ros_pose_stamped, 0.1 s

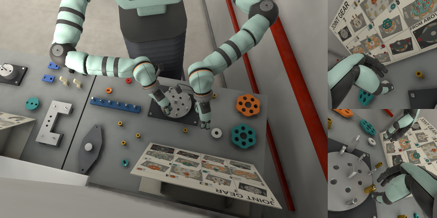R 512 -9 65, 5 1 -100, 87 49 5, 24, tips 12 21 104, 20 58 105, 5 58 106. L 604 121 111, -1 0 -100, -98 -18 1, 24, tips 13 -21 105, 20 -58 105, 5 -57 105. Base. Camera 851 -31 924, -36 2 -93, 13 99 -3
right_pose: {position: {x: 0.5125, y: -0.0093, z: 0.0647}, orientation: {x: 0.507, y: 0.862, z: 0.018, w: 0.020}}
right_gripper: {position: 0.0239}
right_thumb: {thumb_x: 0.0124, thumb_y: 0.0214, thumb_z: 0.1045}
right_index: {index_x: 0.0198, index_y: 0.0580, index_z: 0.1054}
right_middle: {middle_x: 0.0050, middle_y: 0.0579, middle_z: 0.1057}
left_pose: {position: {x: 0.6036, y: 0.1208, z: 0.1108}, orientation: {x: 0.767, y: -0.642, z: -0.002, w: 0.003}}
left_gripper: {position: 0.0244}
left_thumb: {thumb_x: 0.0127, thumb_y: -0.0206, thumb_z: 0.1046}
left_index: {index_x: 0.0201, index_y: -0.0579, index_z: 0.1052}
left_middle: {middle_x: 0.0055, middle_y: -0.0574, middle_z: 0.1053}
base: {forward: 0.0000, left: 0.0000, turn_left: 0.000}

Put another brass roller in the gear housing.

right_pose: {position: {x: 0.5279, y: -0.0342, z: 0.0711}, orientation: {x: 0.540, y: 0.841, z: 0.013, w: 0.018}}
right_gripper: {position: 0.0243}
right_thumb: {thumb_x: 0.0126, thumb_y: 0.0212, thumb_z: 0.1045}
right_middle: {middle_x: 0.0050, middle_y: 0.0572, middle_z: 0.1057}
left_pose: {position: {x: 0.6041, y: 0.1149, z: 0.1131}, orientation: {x: 0.759, y: -0.652, z: 0.000, w: -0.001}}
left_gripper: {position: 0.0239}
left_thumb: {thumb_x: 0.0128, thumb_y: -0.0211, thumb_z: 0.1047}
left_index: {index_x: 0.0196, index_y: -0.0583, index_z: 0.1051}
left_middle: {middle_x: 0.0055, middle_y: -0.0576, middle_z: 0.1054}
